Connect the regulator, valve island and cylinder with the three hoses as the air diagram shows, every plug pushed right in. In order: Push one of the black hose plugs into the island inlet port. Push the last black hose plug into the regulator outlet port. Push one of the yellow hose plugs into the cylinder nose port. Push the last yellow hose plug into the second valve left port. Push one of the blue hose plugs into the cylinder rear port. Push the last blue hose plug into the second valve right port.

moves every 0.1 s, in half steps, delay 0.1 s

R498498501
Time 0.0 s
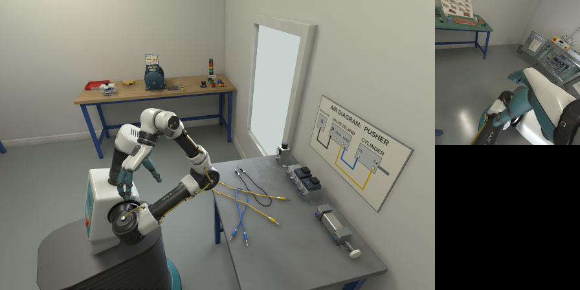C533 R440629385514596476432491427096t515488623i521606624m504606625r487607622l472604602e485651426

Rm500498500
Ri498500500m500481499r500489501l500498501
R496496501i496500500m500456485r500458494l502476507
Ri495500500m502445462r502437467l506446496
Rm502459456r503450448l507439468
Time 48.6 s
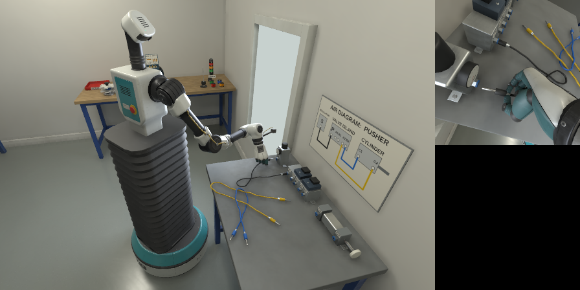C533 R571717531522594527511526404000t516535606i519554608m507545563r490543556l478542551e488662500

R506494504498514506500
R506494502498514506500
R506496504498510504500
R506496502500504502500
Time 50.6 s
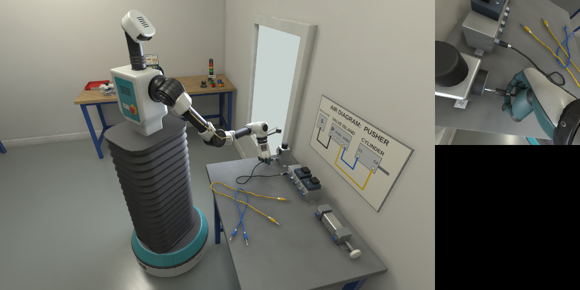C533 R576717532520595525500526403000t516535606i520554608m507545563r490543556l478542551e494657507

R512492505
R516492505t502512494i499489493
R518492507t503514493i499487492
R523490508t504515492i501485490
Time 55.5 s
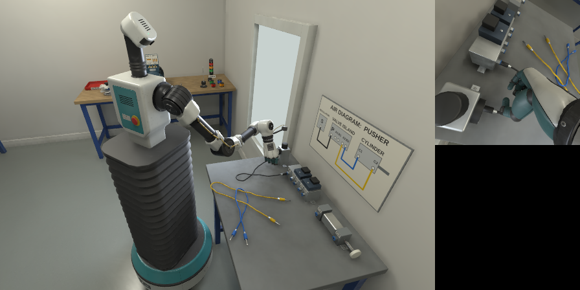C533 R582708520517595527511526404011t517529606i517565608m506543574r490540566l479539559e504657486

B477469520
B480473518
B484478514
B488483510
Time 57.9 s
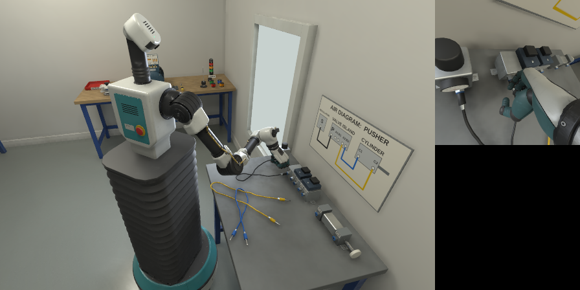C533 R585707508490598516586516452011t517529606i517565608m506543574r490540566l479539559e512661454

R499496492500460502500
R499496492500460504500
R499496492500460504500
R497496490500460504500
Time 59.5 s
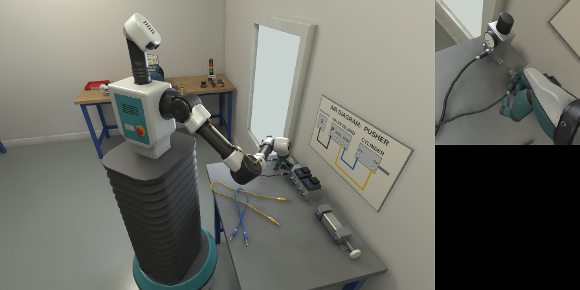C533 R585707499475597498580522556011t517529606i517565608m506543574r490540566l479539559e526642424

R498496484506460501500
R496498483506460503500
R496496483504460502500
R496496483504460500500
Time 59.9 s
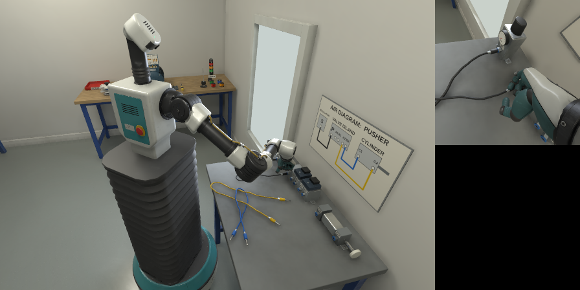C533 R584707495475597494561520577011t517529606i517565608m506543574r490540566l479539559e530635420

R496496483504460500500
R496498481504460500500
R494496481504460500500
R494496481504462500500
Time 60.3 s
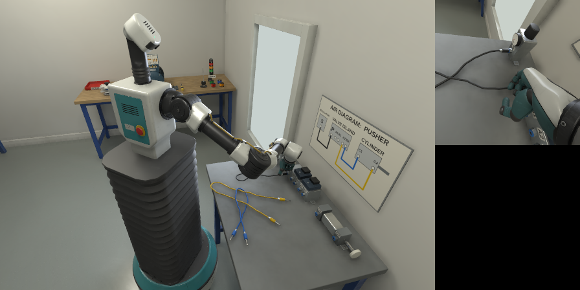C533 R584707491477597490537518591011t517529606i517565608m506543574r490540566l479539559e532631420

R495496487502474500500
R496496496
hold
hold
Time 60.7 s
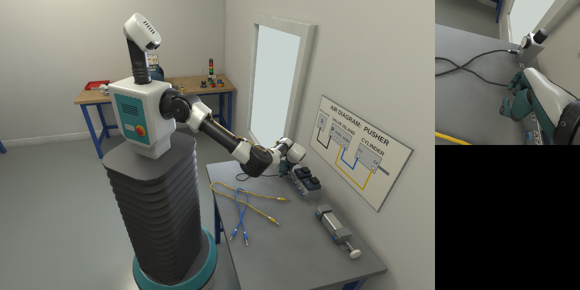C533 R583707489479597488523517596011t517529606i517565608m506543574r490540566l479539559e534629420

hold
hold
hold
R498498502
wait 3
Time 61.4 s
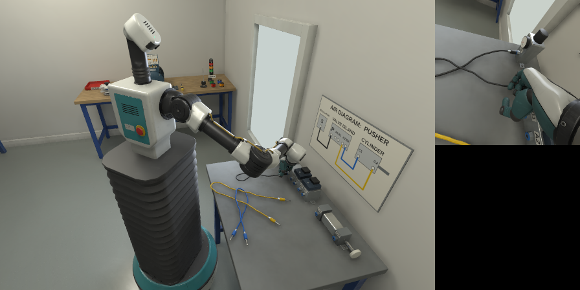C533 R583707489478597488523517596011t517529606i517565608m506543574r490540566l479539559e534629421

R497496492500484500500
R494496483502468500500
R492496479504460502500
R491496477502460502500
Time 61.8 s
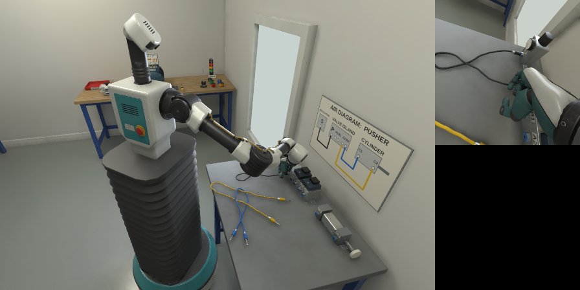C533 R583707487480597486510516598011t517529606i517565608m506543574r490540566l479539559e534629421

R491496477502460500500
R489496477502460500500
R489496475502460500500
R489496475502460502500
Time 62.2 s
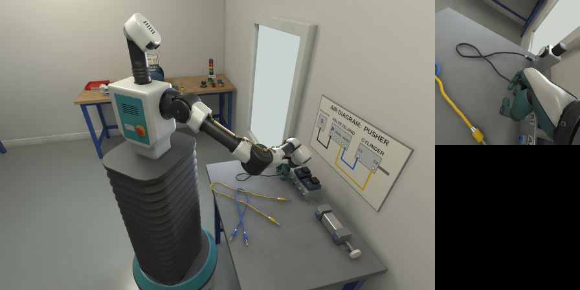C533 R582707482484597483483514597011t517529606i517565608m506543574r490540566l479539559e535629424

R489496475500460502500
R487496474500460500500
R487496474500460500500
R485496472500460500500
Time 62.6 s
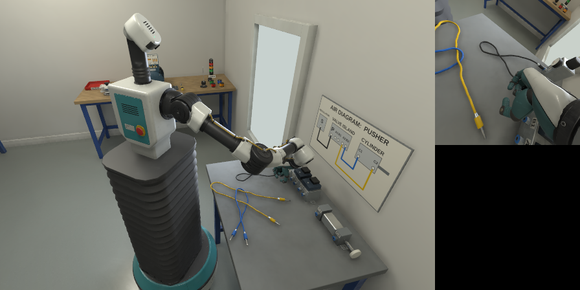C533 R580707477489597480456513589011t517529606i517565608m506543574r490540566l479539559e535631426

R485498474498460502500
R485498472498460502500
R485498472498460502500
R483496470498460500500
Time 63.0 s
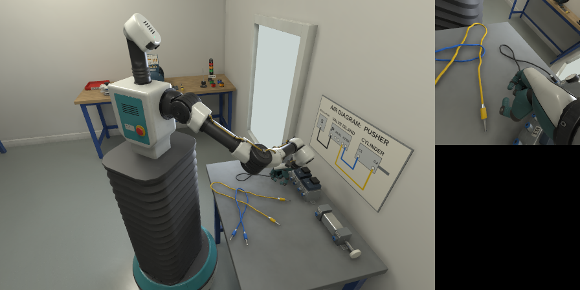C533 R577707471494597477433513573011t517529606i517565608m506543574r490540566l479539559e535632428

R481498470498460500500
R482498468498460502500
R481500470498460502500
R481500470496460502500
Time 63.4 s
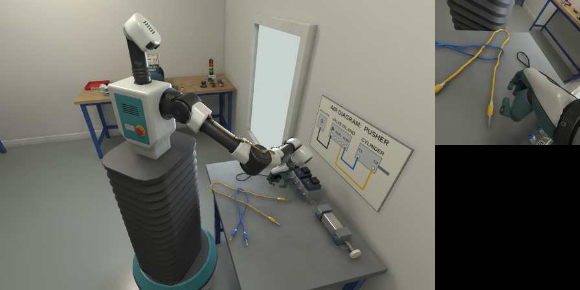C533 R575707465500597475416514552011t517529606i517565608m506543574r490540566l479539559e534632426

R482500468496460502500
R482498468496462502500
R480500467496460502500
R479500469496460502500
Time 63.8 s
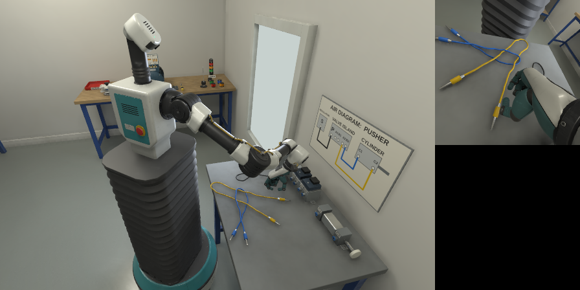C533 R571708459506596474405514527011t517529606i517565608m506543574r490540566l479539559e533633424

R480500467496460504500
R480500465494462503500
R480500465494462501500
R480502467494460501500
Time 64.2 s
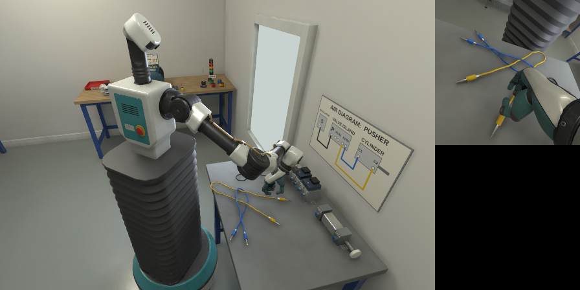C533 R568709452512596473401512499011t517529606i517565608m506543574r490540566l479539559e532633421

R480500467494460501500
R480502467492462503500
R480502467492462501500
R480502467492462501500
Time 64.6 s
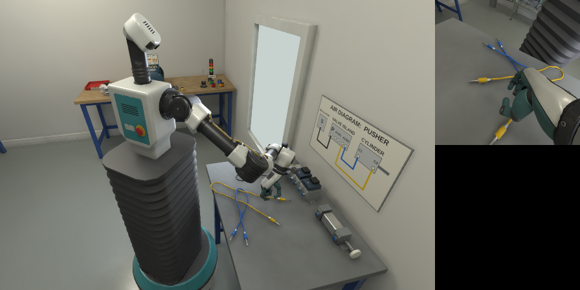C533 R564710446518595473405510472011t517529606i517565608m506543574r490540566l479539559e530632416

R478500465490460501500
R478502465490460503500
R480502467490462503500
R480502467490464503500
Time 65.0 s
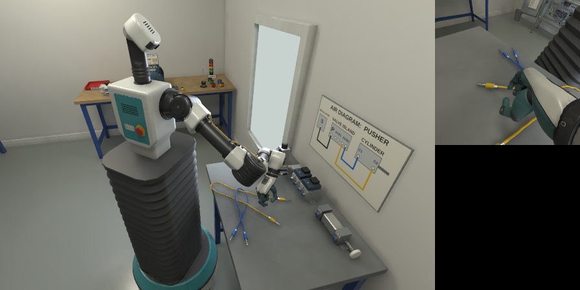C533 R560711439524593473416506446011t517529606i517565608m506543574r490540566l479539559e526632411

R479502469490466501500
R481502472490468501500
R484500478492474501500
R490498485494482501500
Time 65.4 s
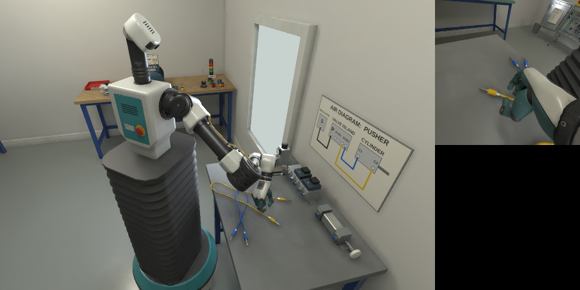C533 R557712433529592473431501428011t517529606i517565608m506543574r490540566l479539559e522633407

R495498491496490500500
R496498498
hold
hold
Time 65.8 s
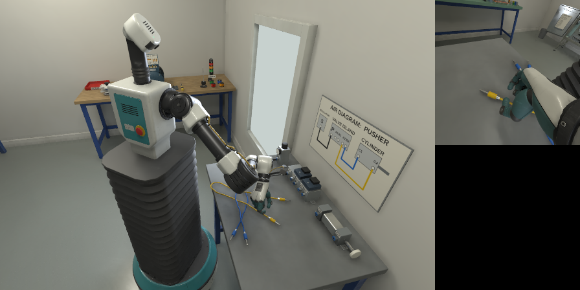C533 R556712431531591473435500424011t517529606i517565608m506543574r490540566l479539559e519634405

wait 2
R500498502
hold
R500498502
hold
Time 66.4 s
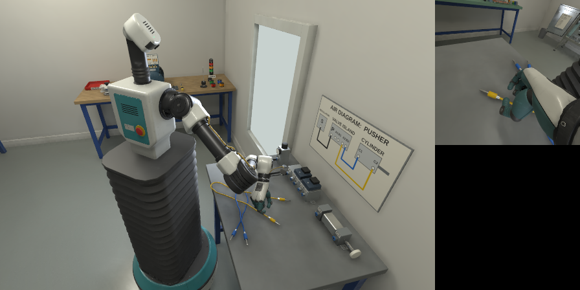C533 R556712431531591473435500424011t517529606i517565608m506543574r490540566l479539559e519635405

hold
R509512495502502500500
R517530488502504500500
R520542484502506500500
R516542488
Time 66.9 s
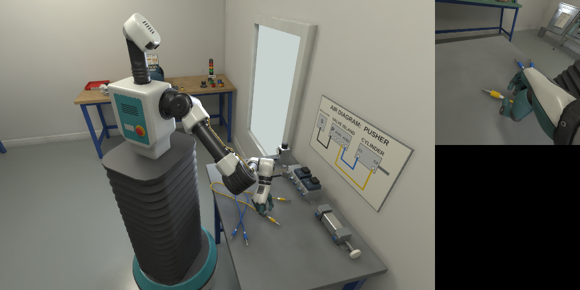C533 R558716429530592473434500425011t517529606i517565608m506543574r490540566l479539559e518637406

R511536493500502500500
R504528498
R500514502
hold
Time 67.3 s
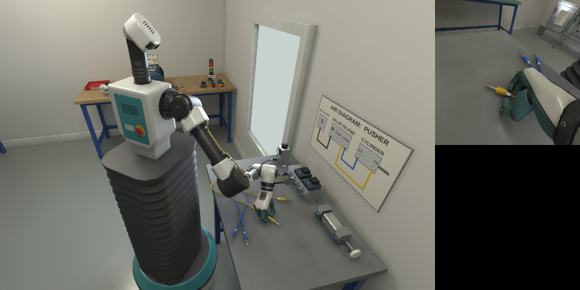C533 R560724428529592473432500426011t517529606i517565608m506543574r490540566l479539559e513645410

hold
Rt500504500i500495500
hold
Ri501495500
Rt500502500i501495500
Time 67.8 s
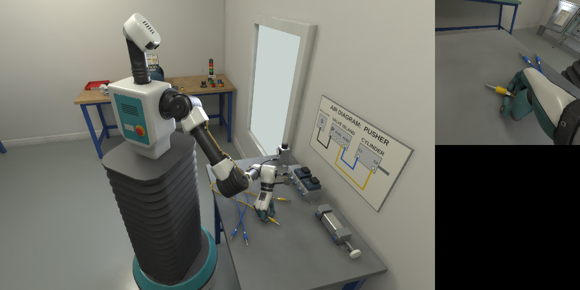C533 R560724428530592473433500426006t517531606i518562608m506543574r490540566l479539559e512646411

Rt500502500i501495500
Rt500502500i500495500
Rt500503500i500495500
Rt500501499i500498498
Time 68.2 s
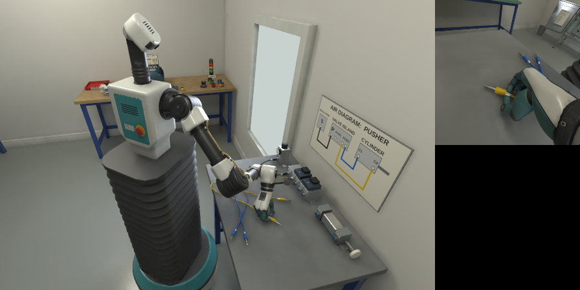C533 R560724428530592473433500426001t517534606i519557608m506543574r490540566l479539559e512646411

Rt501506496i502493495m500500498r500500498l500501498
Rt502512493i503489492m500500497r500500497l501500497
Rt502511494i502490494m500500497r500500497l501500497
Rt501507497i502493497m500500497r500500497l501500497
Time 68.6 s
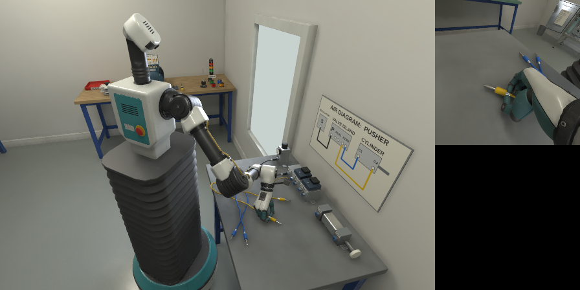C533 R560724428530592473433500426000t517535606i519555607m506543572r490540565l479539558e512646411

R498494502t501505498i501494498m500500497r500500497
R500480502m500500497r500500497l500500498
R500464500t501506497m500500497r500500497l500500498
R500450500m500500497l500500498
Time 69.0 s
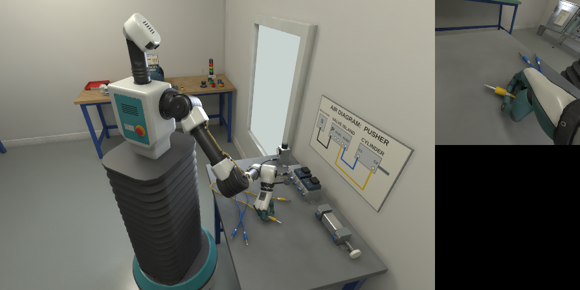C533 R560723428530592473433500426000t518535606i519554608m506543568r490540561l479539555e513645410

R498450502m500500497r500501497l500501498
R500464502t501507497i502493497m500500497
Ri501493497m500501498l500501499
Rr499501499l500501499
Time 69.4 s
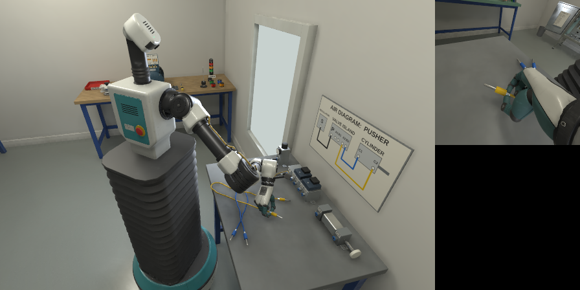C533 R560714428530592473433500426000t518535606i519554608m506543565r491540558l479540552e520634406

Rm500501499
R498496502m500501499r499501499l500501499
B497498497
B489495486
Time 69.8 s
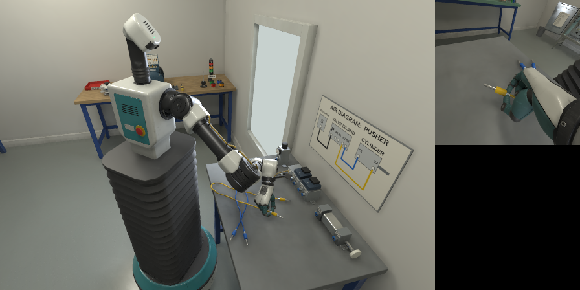C533 R560714428530592473433500426000t518535606i519554608m506545563r490541557l478541551e521633406

Rr500502499 B478491472
B469488459
B464486454
B466487456
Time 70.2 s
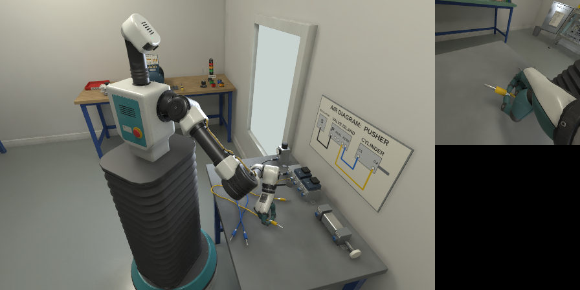C533 R556714411527592471427500431000t518535606i519554608m506545563r490543556l478542551e515633390

B471489464
B483493477
hold
hold
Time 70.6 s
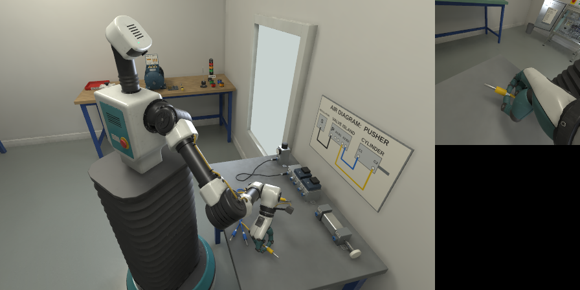C533 R547714382525592469421501439000t518535606i519554608m506545563r490543556l478542551e505633369

hold
hold
hold
hold
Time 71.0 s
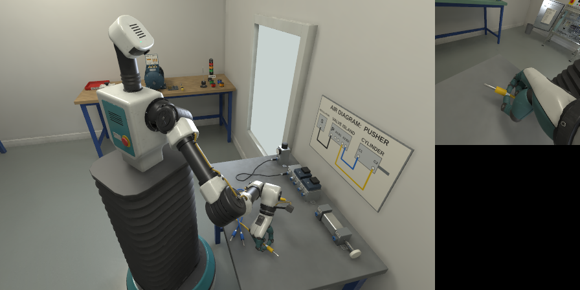C533 R548714385524592468421500439000t518535606i519554608m506545563r490543556l478542551e504633369

hold
hold
hold
R502496504498508494500
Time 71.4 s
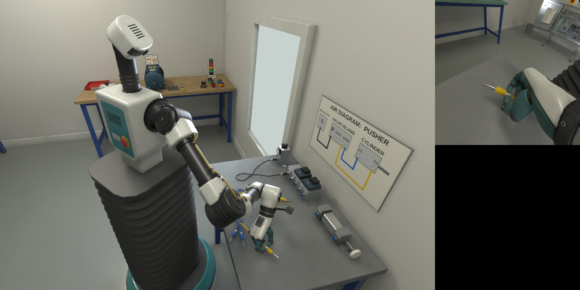C533 R547714383524592469421500439000t518535606i519554608m506545563r490543556l478542551e504633369

R502496502493516488500
R504496500491524483500
R506494500491526481500
R508494501490530477500
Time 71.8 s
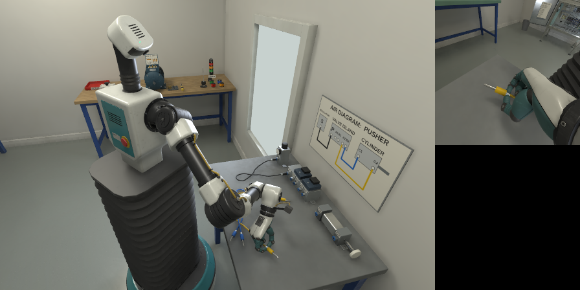C533 R548714383527589463415504447000t518535606i519554608m506545563r490543556l478542551e504635370

R508494501490530477500
R508496501490530475500
R508494501490528475500
R508494501492528474500
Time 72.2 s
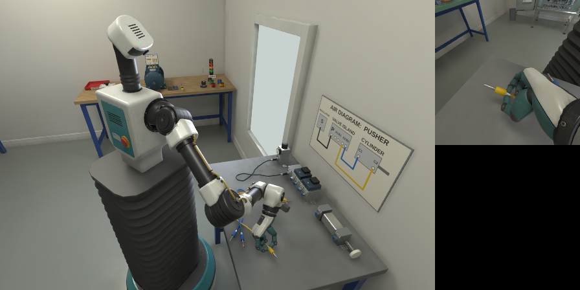C533 R550713382532581451408515464000t517535606i519554608m506545563r490543556l478542551e504638372

R508494499492530474500
R508496501492530472500
R506496504494528472500
R506496502494526472500
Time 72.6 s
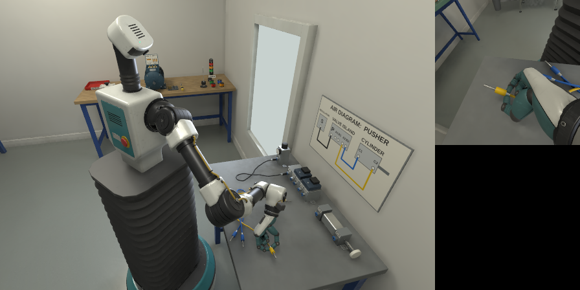C533 R552712382534572439406530482000t517535606i519554608m506545563r490543556l478542551e504639374

R506496500494526472500
R506496500494526472500
R506496502494526474500
R508496501494526474500
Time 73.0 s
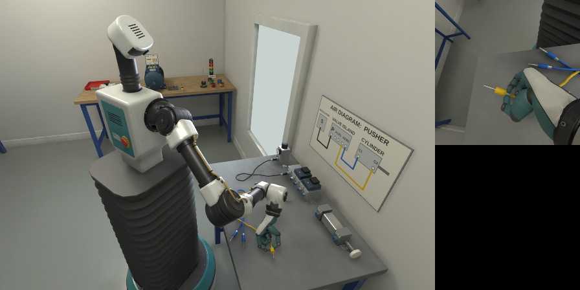C533 R553712381535562430412547497000t517535606i519554608m506545563r490543556l478542551e504639374

R508496501496526474500
R506496502496526474500
R506496502496524474500
R506496504496524476500
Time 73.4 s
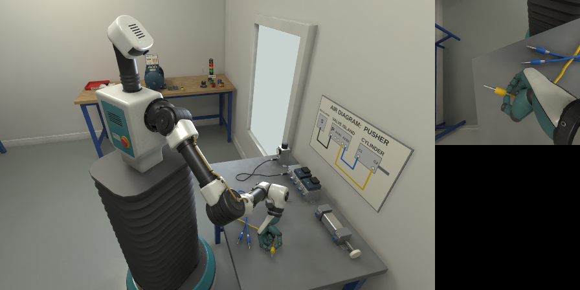C533 R555711381532554422422562511000t517535606i519554608m506545563r490543556l478542551e505639374

R506496504494524476500
R506496502494524476500
R504498502496524476500
R506496502498524476500
